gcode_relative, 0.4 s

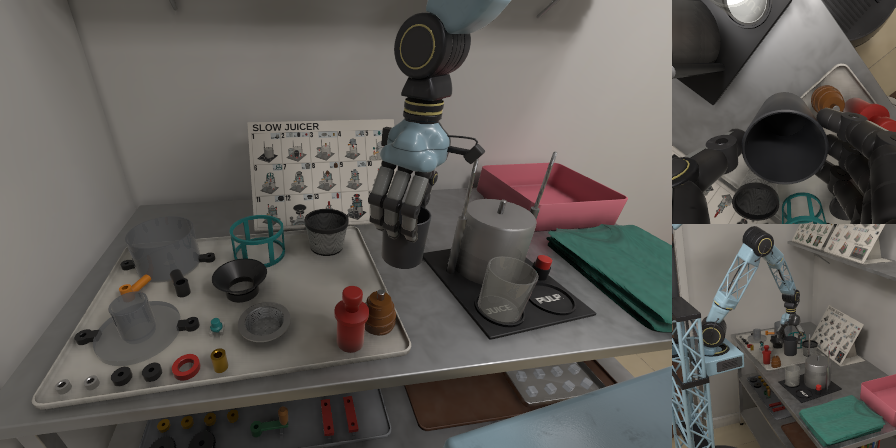R 567 52 199, 1 0 -100, -61 79 -1, 78, tips 0 -51 176, 30 43 178, 0 51 178, -30 43 178. Camera 83 333 500, 83 -24 -51, -28 -96 1

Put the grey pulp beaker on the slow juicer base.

G91 G1 X-66.0 Y-65.7 Z13.6 A0.0 B-0.2 C1.8 S63.1
